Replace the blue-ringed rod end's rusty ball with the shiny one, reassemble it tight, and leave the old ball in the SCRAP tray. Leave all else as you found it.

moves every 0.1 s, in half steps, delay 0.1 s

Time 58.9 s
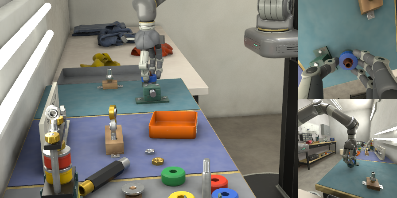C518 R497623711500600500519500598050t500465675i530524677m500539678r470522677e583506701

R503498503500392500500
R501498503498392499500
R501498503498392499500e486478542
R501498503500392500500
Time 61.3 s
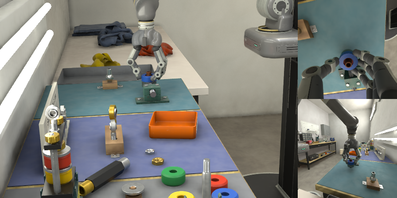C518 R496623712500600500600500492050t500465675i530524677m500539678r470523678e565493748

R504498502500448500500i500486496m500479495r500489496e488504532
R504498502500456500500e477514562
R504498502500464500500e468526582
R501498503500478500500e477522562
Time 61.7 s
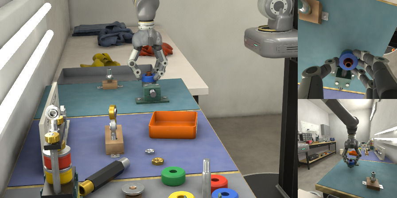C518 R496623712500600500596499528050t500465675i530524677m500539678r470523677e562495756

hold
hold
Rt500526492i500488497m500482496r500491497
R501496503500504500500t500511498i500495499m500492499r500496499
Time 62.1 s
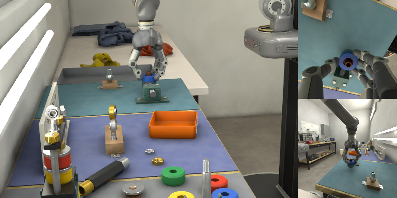C518 R496623712500600501594500535050t500465675i530524678m500539678r470523677e559498764

R501498503500506500500t500499500i500501500m500501500r500501500
R501498503499506502500t500498500i500502500m500502500r500502500
R501498503500506500500t500498500i500503500m500503500r500503500
R501498503500508500500t500497500i500504500m500504500r500504500
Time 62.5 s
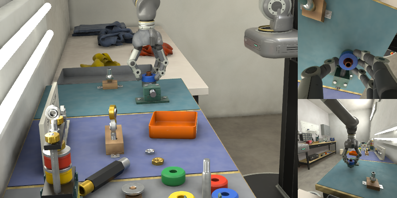C518 R497623712500600500595500532055t500462676i530525678m500541678r470525678e559498764

R501500503500520500500t500490500i500517500m500509500r500517500
R504500502500538500500t500488500m500507500r500521500
R504500500500568500500t500493500i500513500m500502500r500517500
R502500501500592500500t500499500m500497500r500506500
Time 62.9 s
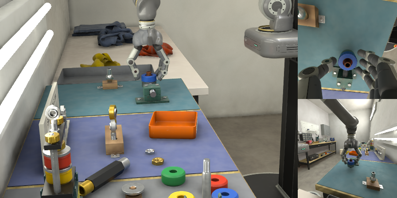C518 R497623712500600500600500510071t500454676i530540678m500548678r470542678e560497763

R500500500500604500500m500495500
R500500500500606500500r500498500
R500500500500606500500
R500500500500606500500
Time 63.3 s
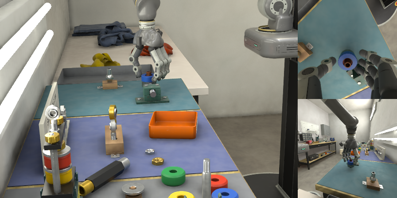C518 R497623712500600500577500436067t500454676i530543678m500544678r470544678e562495757

R500498500500606500500
R502498501500606500500
R502500501502606501500
R500500500502606501500
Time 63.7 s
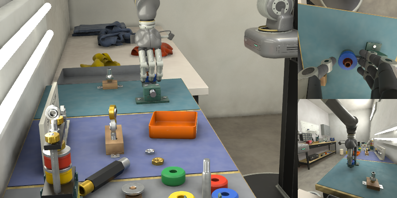C518 R497623712500600500506500400066t500454676i530543678m500544678r470544678e565493751

R500500500500606500500
R500500500499606502500
R500500500499606502500
R503498499500606500500
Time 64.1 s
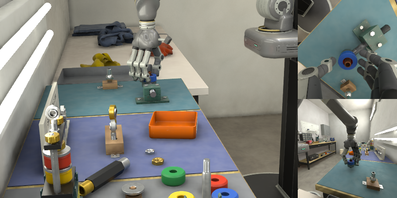C518 R497623712500600500431500427066t500454676i530543678m500544678r470544678e568492744

R502500501500606500500
R500500500500606500500
R500500500500606500500
R500500500500606500500
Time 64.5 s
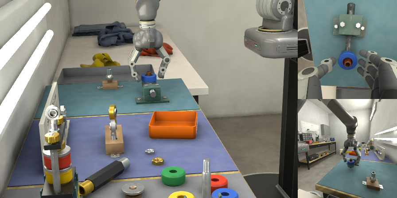C518 R497623712500600500400500500066t500454676i530543678m500544678r470544678e570492738

R501500498500606500500
R500500500500606500500
R500500500502606501500
R500500500502606501500
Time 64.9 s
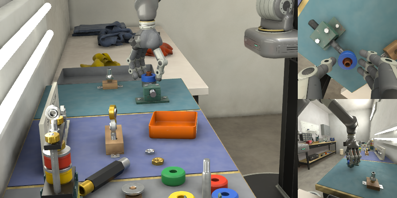C518 R497623712500600500432500573066t500454676i530543678m500544678r470544678e573493731

R501500498499606502500
R500500500499606502500
R499500502500604500500
R498500499500606500500
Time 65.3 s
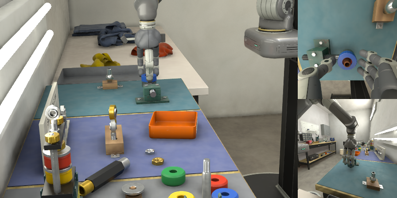C518 R497623712500600500507500600066t500454676i530543678m500544678r470544678e576494723

R498500499502606501500
R500500500502606501500
R500500500500606500500
R500500500500606500500
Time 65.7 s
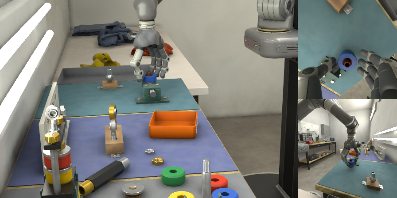C518 R497623712500600500577500563066t500454676i530543678m500544678r470544678e579498714

R499500502500604500500
R502500501500600500500
R502500501500578500500
R500502500502548501500e511528459
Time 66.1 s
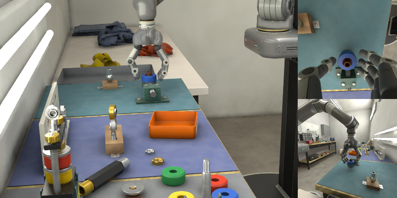C518 R497623712500600500600500492066t500454676i530543678m500544678r470544678e582503705

R499500502502522501500
R500500500500506500500
hold
hold
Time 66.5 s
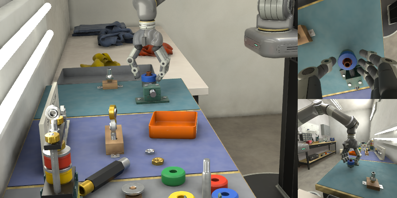C518 R497623712500600500597500476066t500454676i530543678m500544678r470544678e583506700

R501500498500496500500t500504500i500496500m500495500r500496500
Rt500512500i500488500m500488500r500488500
R499500502500496500500t500512500i500488500m500487500r500488500
R499500502500494500500t500512500i500488500m500487500r500488500
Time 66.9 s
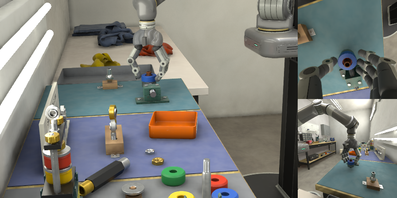C518 R497623712500600500598500478055t500459676i530537678m500538679r470537678e583506700

Rt500500499i500488500m500500499r500488500
R500500500500494500500t500499499i500488500r500488500
R499502502500480500500t500503499i500496500m500496499r500496500
R497500501500462500500t500515497i500498498m500490498r500498498
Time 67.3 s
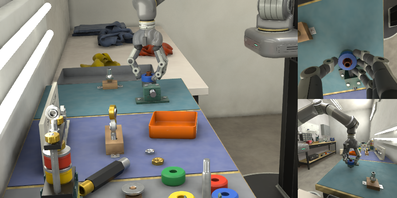C518 R497623712500600500599500484055t500460676i530523678m500539679r470524678e583506701

R498500499500434500500t500527493i500494497m500483497r500494497
R498500499500408500500t500534488i500489495m500478495r500488495
R501498498500396500500t500532489
R503498499500394500500i500490496m500476494r500487495
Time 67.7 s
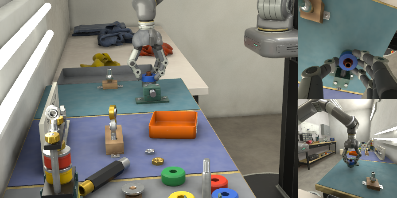C518 R496623712500600501592500539051t500464676i530522677m500539679r470524677e581502706

R503498499500392500500
R504498500500392500500
R504498500498394499500
R504498500498394499500
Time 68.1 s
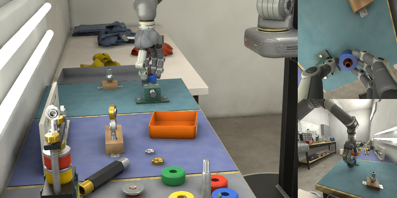C518 R497623712500600501534499594051t500464676i530521676m500539679r470524677e578497715

R504498502500394500500
R504498502500394500500
R504498502499394497500
R503498503499394497500
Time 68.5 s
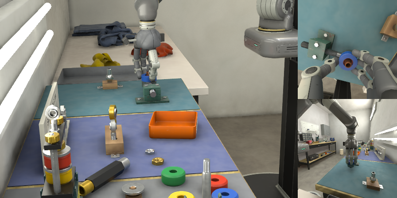C518 R497623711500600501455499589051t500464676i530521676m500539679r470524677e575494724

R503498503500394500500
R503498503500394500500
R502498505499394497500
R502498505499394497500
